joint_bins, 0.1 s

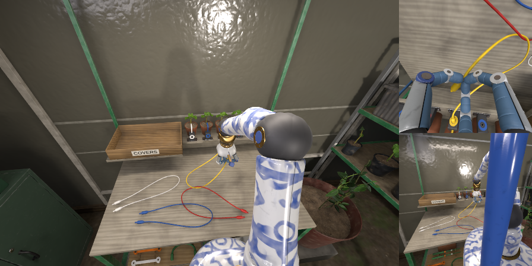R joints 14 25 15 104 -18 43 -51, 547 -47 187, 16 -10 -98, 48 88 -2, 0, tips 0 -13 132, 5 2 133, -5 3 133. Torso joints 578. Base. Camera 25 142 795, 78 -8 -62, -10 -99 0

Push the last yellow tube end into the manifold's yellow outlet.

136 123 129 127 125 130 108 36 128 129 126 126 126 125 130 127 125 128 128 128 128
